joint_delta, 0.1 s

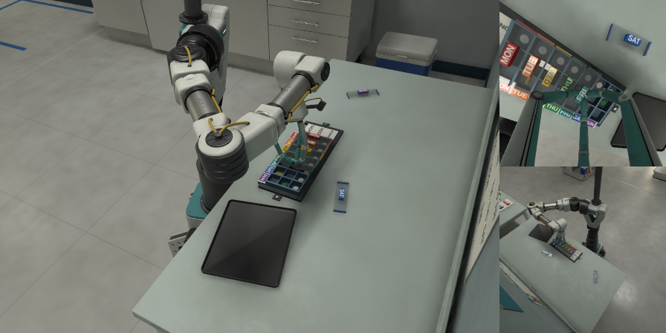R joints 93 64 -83 134 -95 102 -8, 356 -240 897, 7 -16 -98, -23 -96 15, 14, tips 0 -15 199, 9 9 199, -9 9 198. Torso joints 282. Base. Camera 502 -1172 1744, -22 70 -68, 97 24 -7

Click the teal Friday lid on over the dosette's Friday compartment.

R495497497483504500486486t500505498i500497500m500497499 B500500500
